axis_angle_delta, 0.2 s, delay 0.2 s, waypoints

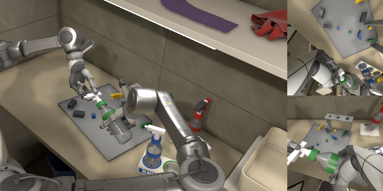R 495 15 194, -59 47 -65, 77 10 -63, 32, tips 14 24 134, 24 79 136, 6 64 135, -11 67 131. L 514 138 250, 2 -97 -25, 25 -24 94, 10, tips 16 -35 134, 25 -62 135, 8 -61 135, -11 -47 60. Base. Camera 29 -606 976, 55 55 -63, 75 -65 10

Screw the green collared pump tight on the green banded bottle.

right position: 0.0 0.0 0.0; rotation: -0.49 -0.46 -0.74 0.3; gripper: 2.0; thumb: 0.2 1.6 -0.4; index: 0.0 -0.9 -0.2; middle: 0.0 -0.6 -0.2; ring: 0.0 -0.1 0.0
left position: 0.2 0.1 0.0; rotation: -0.01 -0.96 -0.27 33.7; gripper: 0.0; thumb: -0.3 -3.2 -1.4; index: -0.3 1.6 -0.7; middle: -0.2 1.5 -0.7; ring: 0.0 0.0 0.0
base: 0.0 0.0 0.0
